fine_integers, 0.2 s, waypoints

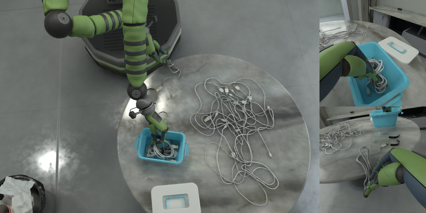R 421 181 469, 11 61 -79, 98 -18 0, 15, tips 17 18 147, 16 64 144, 6 33 82. L 871 88 540, 49 -23 -84, -43 -90 0, 0, tips 16 -39 146, 15 -48 144, 7 -35 71. Camera 1185 122 1777, -36 1 -93, 9 100 -3
42147,18111,46947,-20170,-16892,-6955,1535,1663,1825,14675,1599,6413,14407,643,3307,8150,87121,8787,54050,28290,-6468,8269,0,1580,-3880,14568,1467,-4790,14363,661,-3504,7119

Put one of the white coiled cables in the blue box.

42162,18120,46944,-20165,-16906,-6946,1716,1456,1732,14662,1499,6613,14507,682,3363,8103,87150,8409,53416,28443,-6300,8126,0,1804,-7093,13873,2070,-1797,12653,726,-3528,6771
